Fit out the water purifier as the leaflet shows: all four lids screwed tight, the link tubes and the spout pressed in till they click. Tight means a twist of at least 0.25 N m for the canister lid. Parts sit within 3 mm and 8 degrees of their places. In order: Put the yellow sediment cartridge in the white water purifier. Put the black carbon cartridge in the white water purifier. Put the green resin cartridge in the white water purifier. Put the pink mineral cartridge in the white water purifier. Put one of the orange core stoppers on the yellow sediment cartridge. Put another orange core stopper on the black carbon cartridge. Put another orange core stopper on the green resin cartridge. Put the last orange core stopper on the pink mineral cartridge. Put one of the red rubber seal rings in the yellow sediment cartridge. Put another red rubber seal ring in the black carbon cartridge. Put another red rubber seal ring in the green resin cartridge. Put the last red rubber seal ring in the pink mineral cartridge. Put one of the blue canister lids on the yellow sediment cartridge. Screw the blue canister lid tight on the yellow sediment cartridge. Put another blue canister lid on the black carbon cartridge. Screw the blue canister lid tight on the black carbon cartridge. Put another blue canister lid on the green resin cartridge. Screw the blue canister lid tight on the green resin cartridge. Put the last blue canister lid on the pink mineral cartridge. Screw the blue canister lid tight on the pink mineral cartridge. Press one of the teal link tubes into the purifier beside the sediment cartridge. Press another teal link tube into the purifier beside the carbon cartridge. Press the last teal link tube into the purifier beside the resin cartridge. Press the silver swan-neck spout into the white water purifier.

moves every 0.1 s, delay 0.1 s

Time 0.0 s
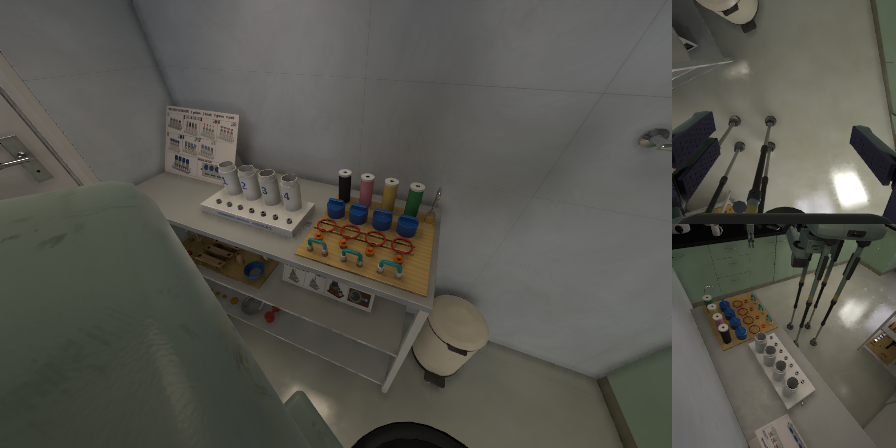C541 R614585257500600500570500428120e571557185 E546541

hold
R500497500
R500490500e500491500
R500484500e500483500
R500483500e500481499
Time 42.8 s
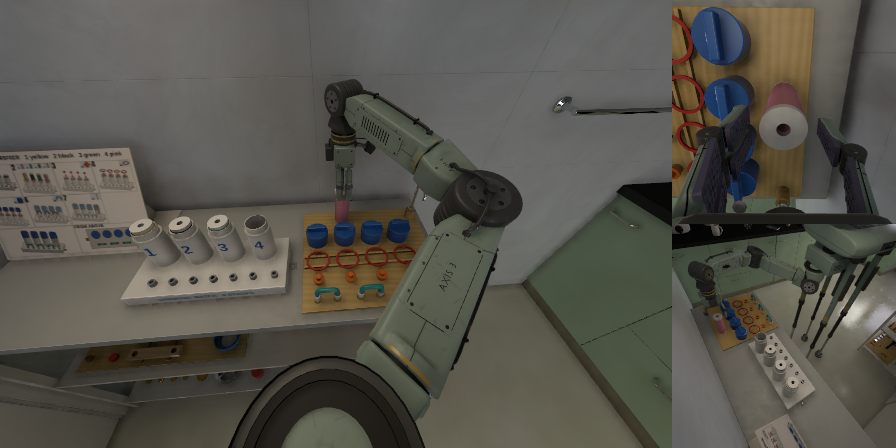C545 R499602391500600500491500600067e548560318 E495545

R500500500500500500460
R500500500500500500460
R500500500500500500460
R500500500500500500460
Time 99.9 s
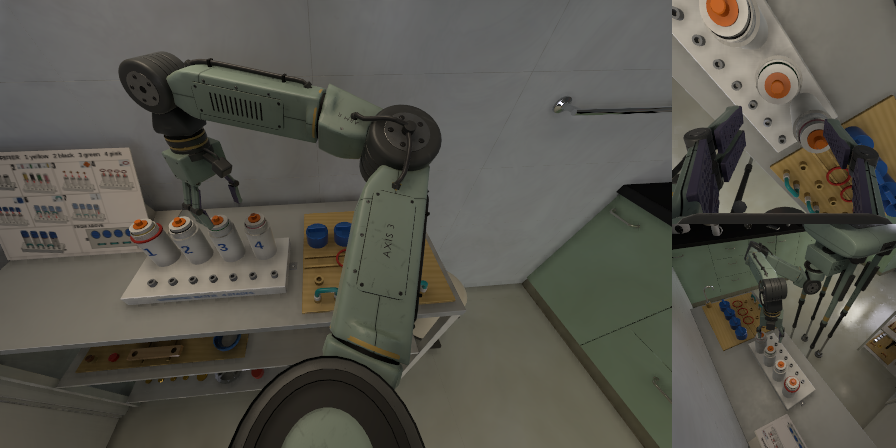C545 R429585348500600501551500586078e516540327 E495545

R552506501499503499500e545508483
R552510501499503500500e544510481
R550514501499503500500e542513480
R550518501500503499500e540515479
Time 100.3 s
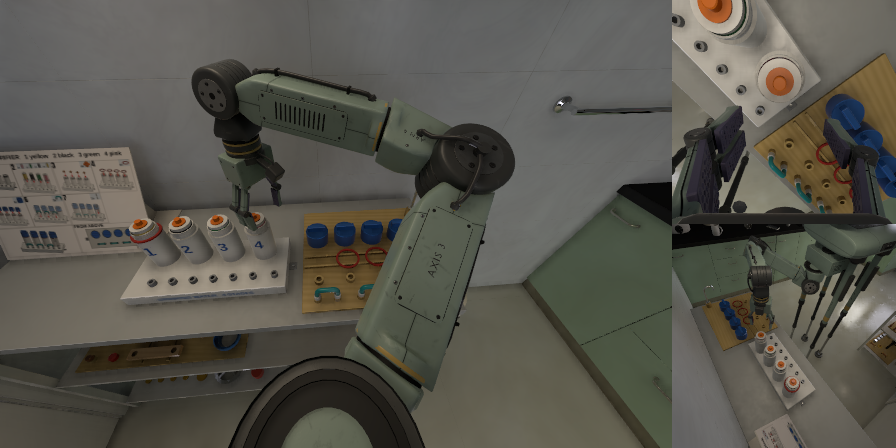C545 R455588348499600500557500583078e536544319 E495545

R548521500500504499500e537516478
R548522500e536517476
R548522501499503499500e533518475
R547523501499503500500e531518473
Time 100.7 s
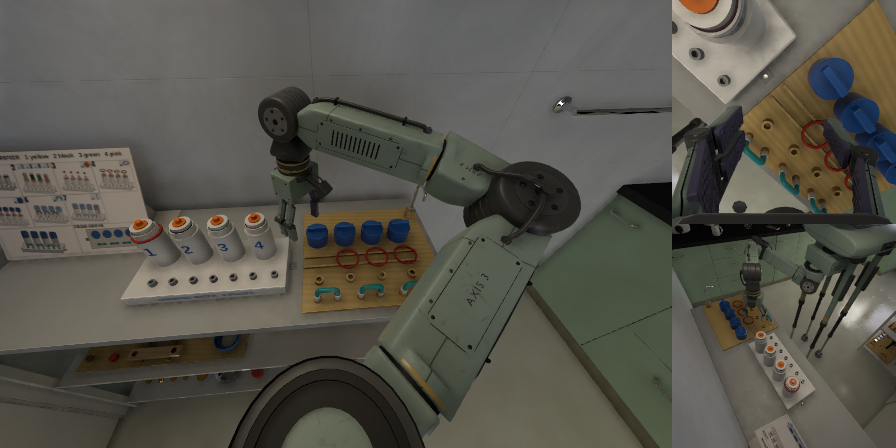C545 R474596349500600500560500580078e554551309 E495545

R546524501500503500500
R544525500500502499500
R538526500500502499500
R528526500e514515482
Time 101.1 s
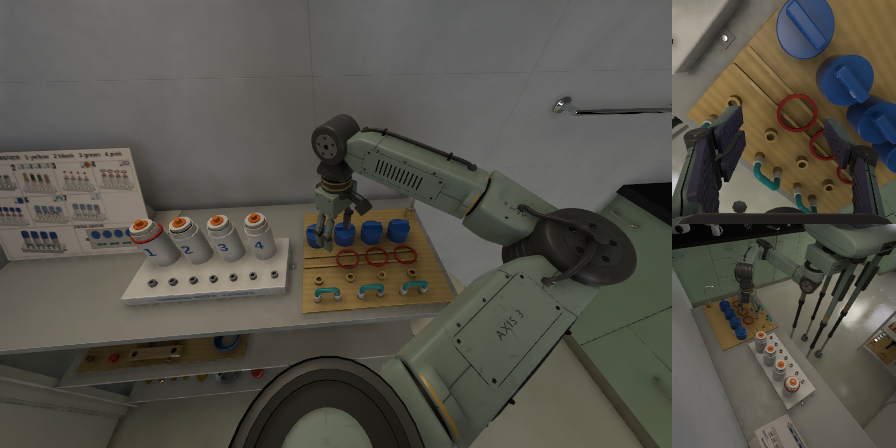C545 R497608349500600500563500577078e567560297 E495545

R517521501e509510488
R507516500e504507495
R501510500
R500505500
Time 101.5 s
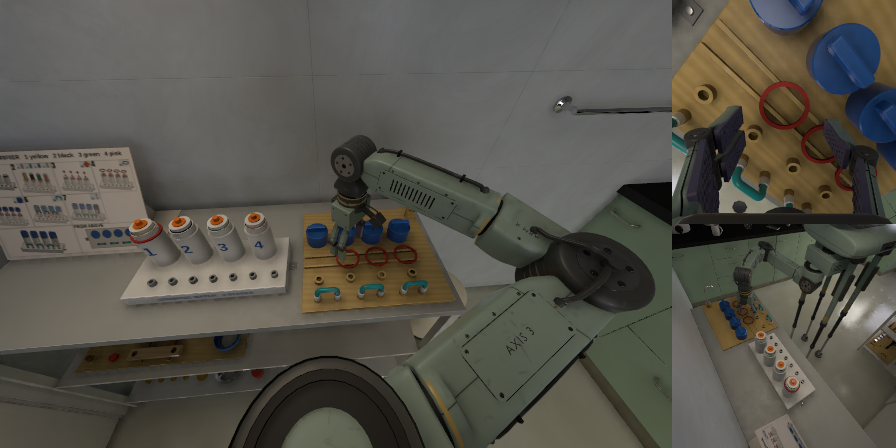C545 R503617349500600500564500577078e571565291 E495545

hold
hold
hold
R499506500
R499512500
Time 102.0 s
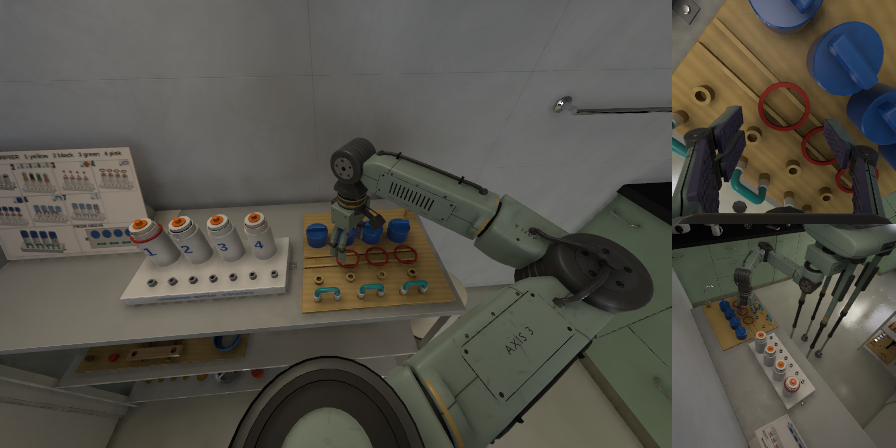C545 R503617349500600500564500577078e572566291 E495545

R500518501
R500521501
R499520500
R499517500e501506500
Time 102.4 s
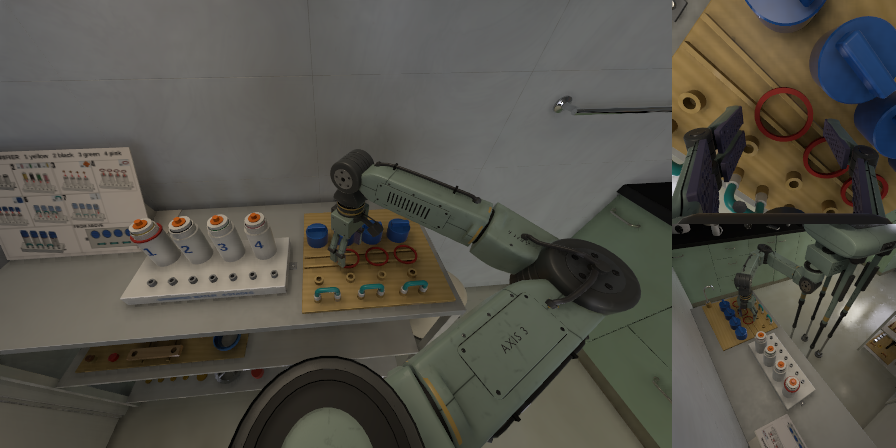C545 R503624349500600500564500577078e572570292 E495545

R500511500
R500507499
hold
R501501500
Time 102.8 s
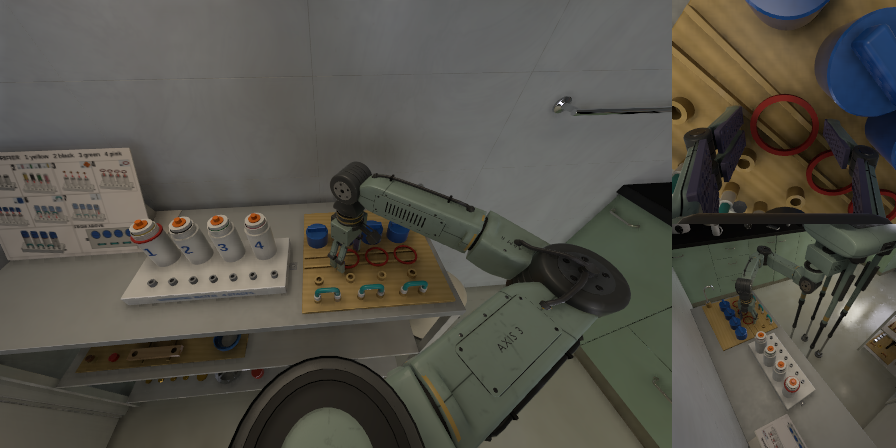C545 R502630349500600500564500577078e572573292 E495545

R501500501500500500460
R500500501500500500460
R499500500500500500460
R500500500500501500460
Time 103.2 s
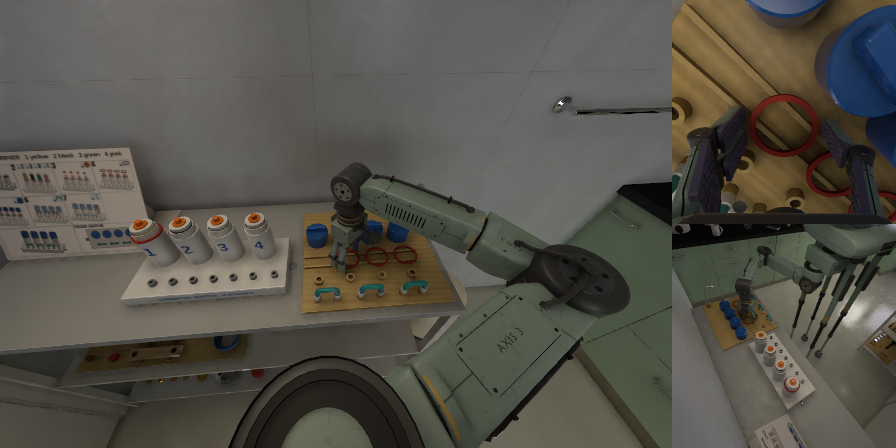C545 R503631349500600500564500577075e572573292 E495545

R501501500500501500460
R500501500500500500490
R500501500500500500490
R500501500500500500490
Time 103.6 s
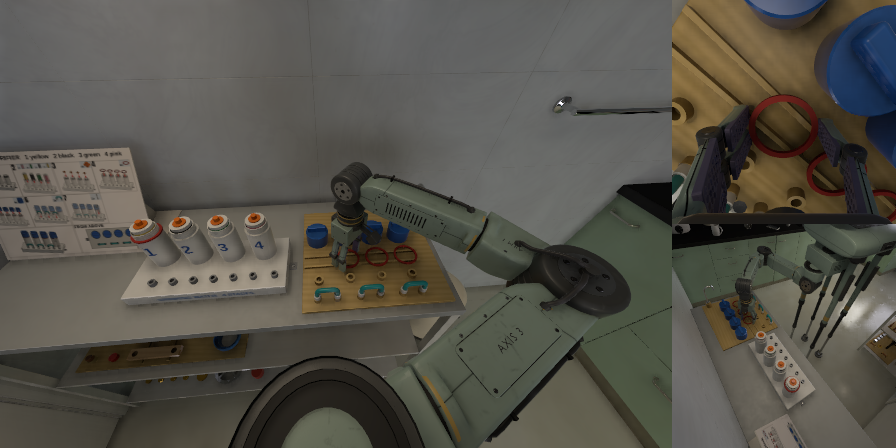C545 R502630349500600500564500577066e572573292 E495545

hold
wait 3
R500492500
R498481500
R490470500500499500500e494483507
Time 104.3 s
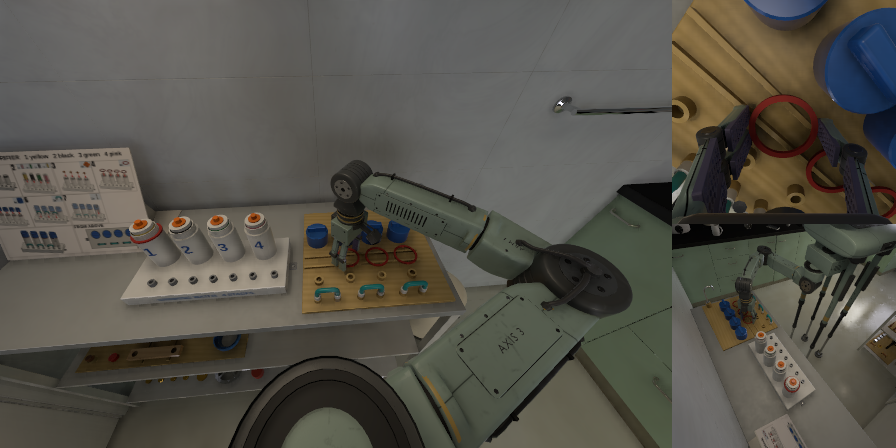C545 R502628349500600500564500577066e572572292 E495545

R479463500500498500500e487476515
R468463500500497500500
R461466500500497500500
R458467500500497500500
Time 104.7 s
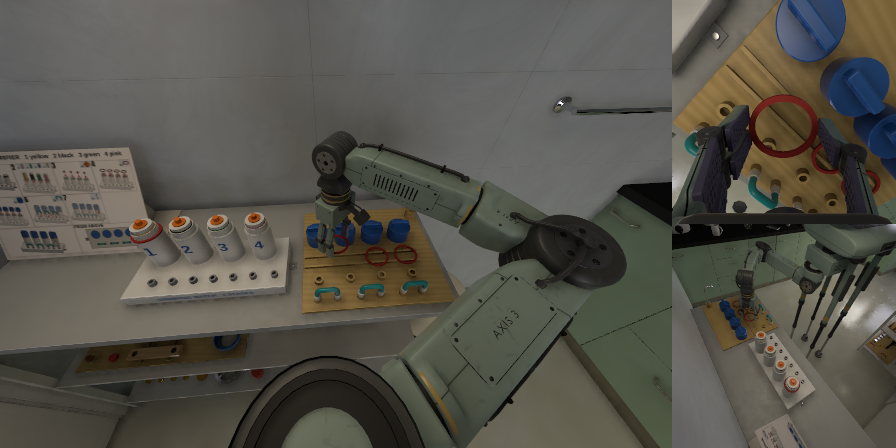C545 R492612349500600500562500579066e568564297 E495545

R458469500499497500500e471477527
R457469501500497500500
R457470501500496500500
R457472500500496501500e466481522
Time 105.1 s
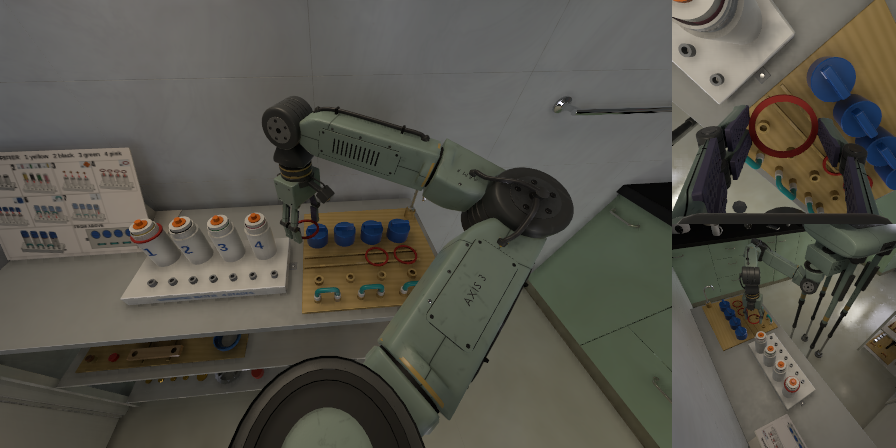C545 R473598349501600500558500582066e554554310 E495545

R454473500500496501500e463480521
R453476500500496500500e461483520
R452479500500496500500e458485519
R451482501501496501500e457487517
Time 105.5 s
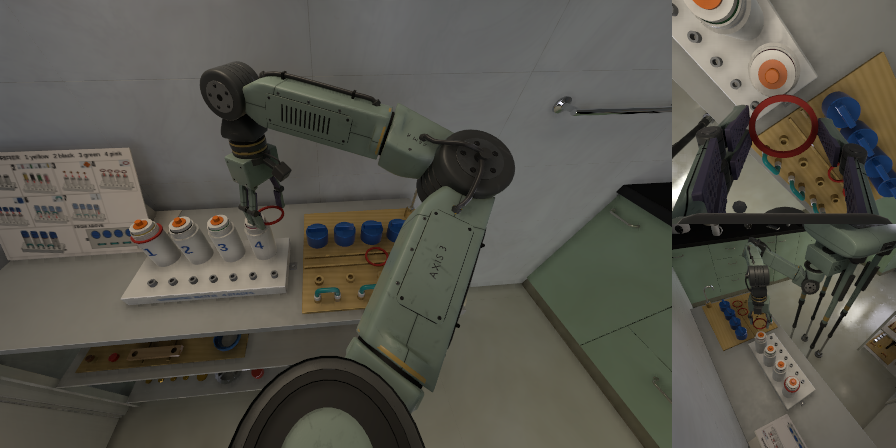C545 R455588349501600499553500585066e538546320 E495545

R450484500501496501500e455489515
R448485500500496501500e452490513
R449487501500497500500e452492510
R450487501501497500500e452493508
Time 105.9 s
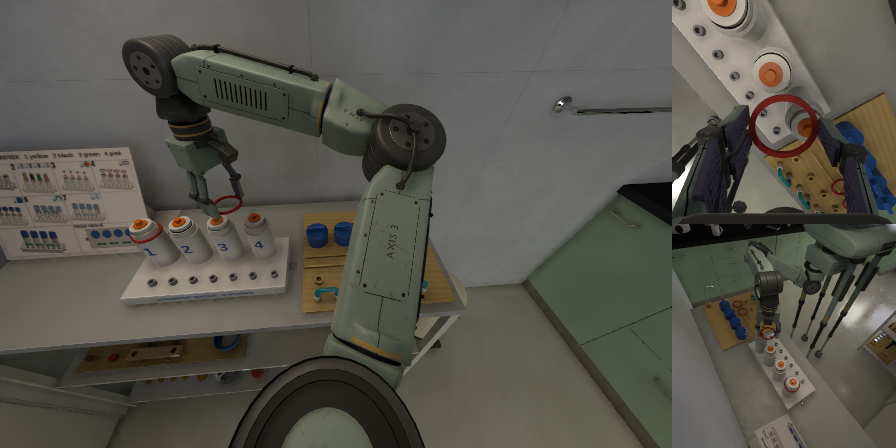C545 R430579349500600499547501588066e517540326 E495545

R450487500501497501500e452494505
R451490500501497501500e452496502
R454495500501497501500e455499500
R463502501
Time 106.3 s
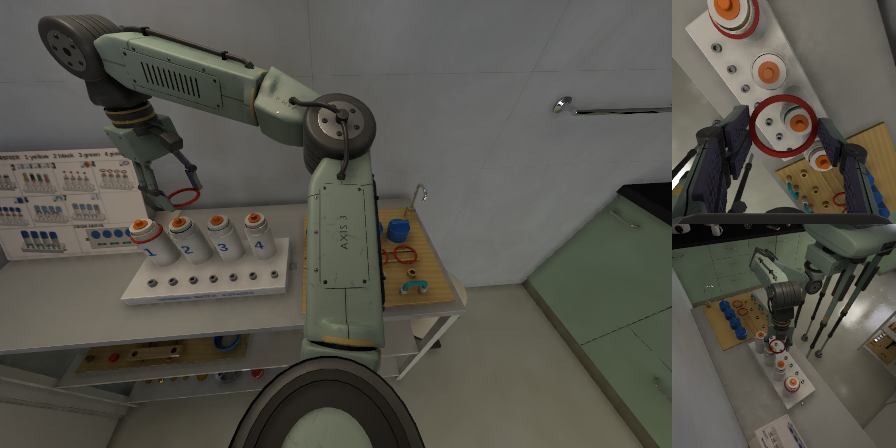C545 R410575349501600499544500590066e494538329 E495545

R474508501
R487512501
R497513501
R501508501
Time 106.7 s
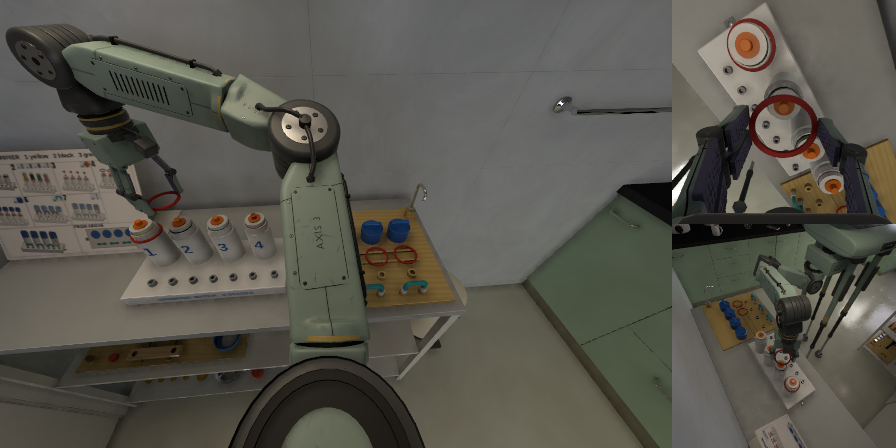C545 R398578349500600500543500590066e483539329 E495545

R501503500500499500500
R500501500
hold
hold
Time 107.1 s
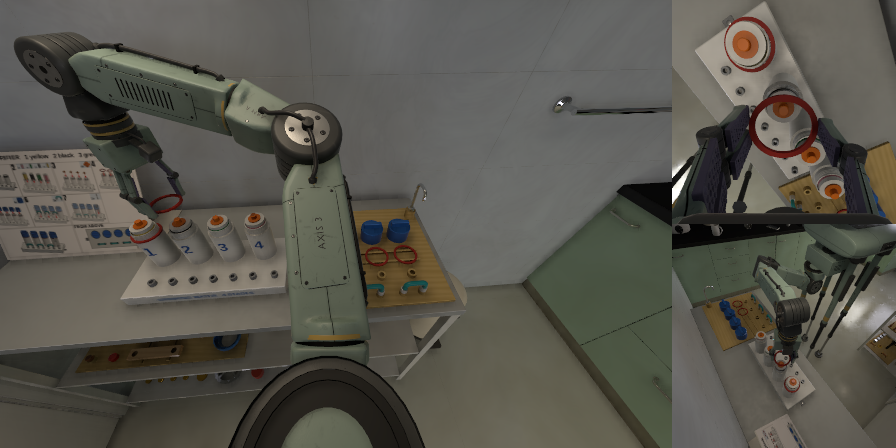C545 R398579349500600500542500591066e484541330 E495545

hold
R500506499501500500500
R500513499502500501500
R500521499502500501500e508505503
R500526499502500501500e507506504
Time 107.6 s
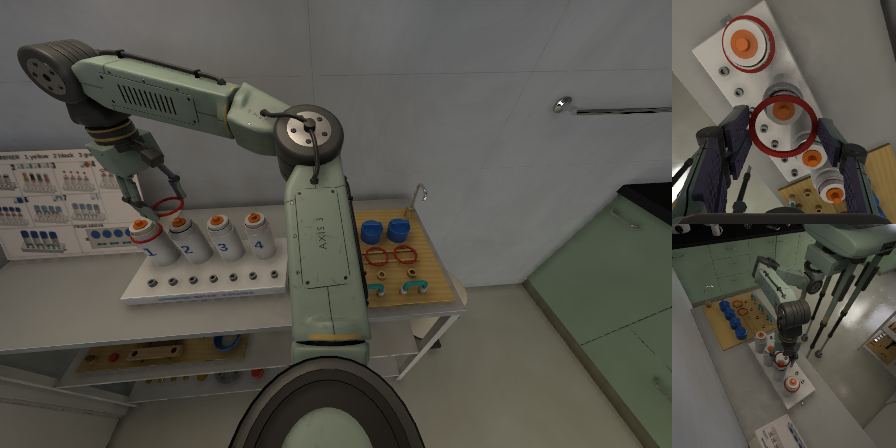C545 R398582349500600502542499591066e485542330 E495545

R500527499e506509505
R501524500e504510505
R501519500e503510504
R500514500e501506502
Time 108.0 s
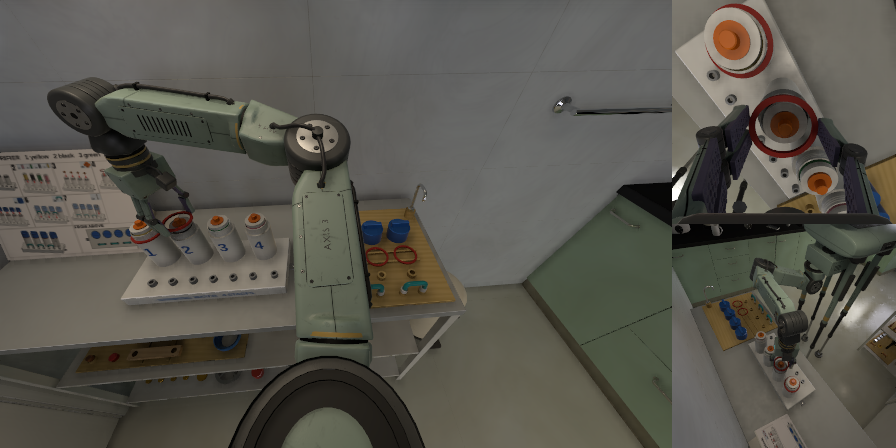C545 R398594349499600503542497591066e487545332 E495545

R500513500
R500512500
R500510500
R500507500
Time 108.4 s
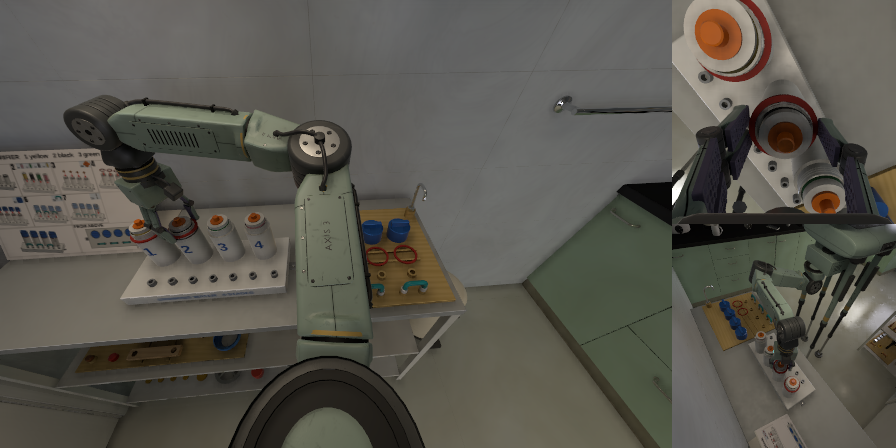C545 R398600349499600503542498591066e488548333 E495545

hold
hold
R500502500500500500514
R500502500500500500510
